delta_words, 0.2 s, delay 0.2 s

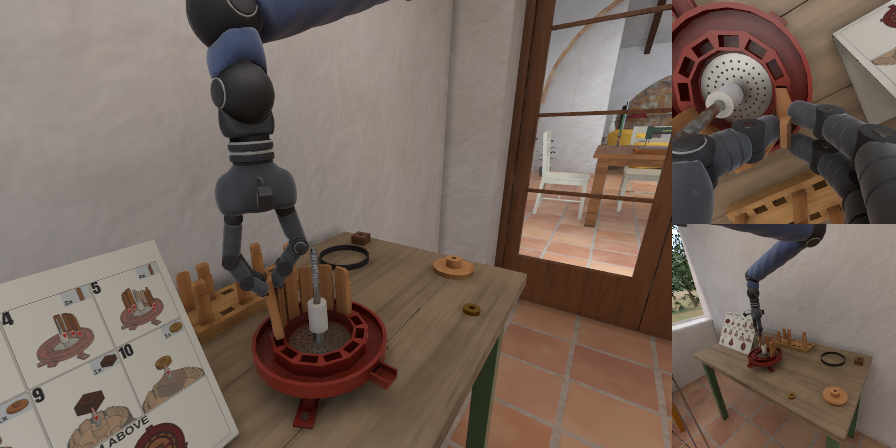R -115 227 439, 1 100 0, -95 1 -31, 3, tips 0 -13 176, 15 12 177, -15 13 178. Base. Camera 418, -1 31 95, 100 5 0

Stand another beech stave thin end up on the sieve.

R right 2 down 22 away 1 tipaway 1 cw 2 tipright 3 close 3t500513494i500490496m500490496 B500500500
